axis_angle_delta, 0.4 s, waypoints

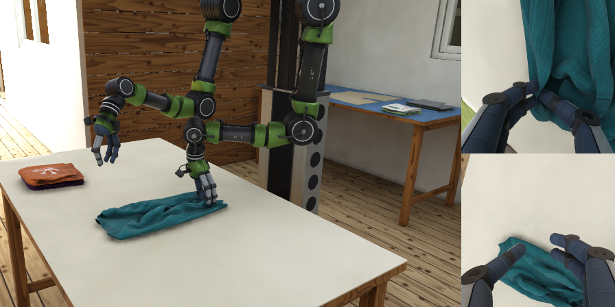R 597 -178 163, 9 0 -100, -87 -49 -8, 32, tips 0 -25 145, 12 24 147, -12 24 147. L 350 55 33, 0 57 -82, -14 -81 -57, 0, tips 0 9 145, 12 -6 147, -12 -4 147. Base. Camera 1194 1069 609, -65 -70 -30, -74 67 3

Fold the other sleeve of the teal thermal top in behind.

right position: 0.1 0.0 0.0; gripper: 3.2; thumb: 0.0 0.0 0.0; index: 0.0 0.0 0.0; middle: 0.0 0.0 0.1
left position: 0.0 -0.3 -0.1; rotation: 0.94 -0.19 -0.30 0.4; gripper: 0.0; thumb: 0.0 -0.7 -0.5; index: 0.0 0.3 -0.4; middle: 0.0 0.3 -0.4
base: 0.0 0.0 0.0
